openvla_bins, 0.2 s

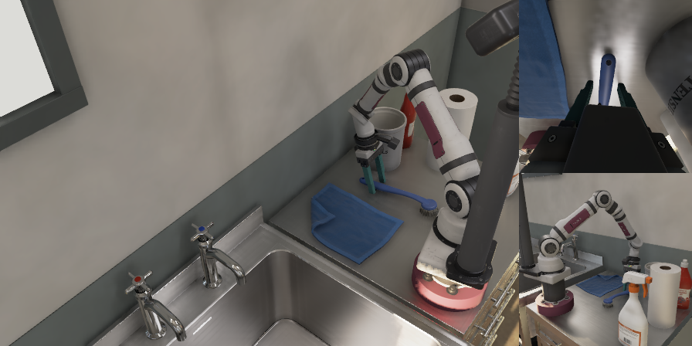R 347 33 1515, 29 81 50, 65 -55 51, 46. Camera 1038, -7 -76 -64

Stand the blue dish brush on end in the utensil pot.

128 128 128 128 128 128 19
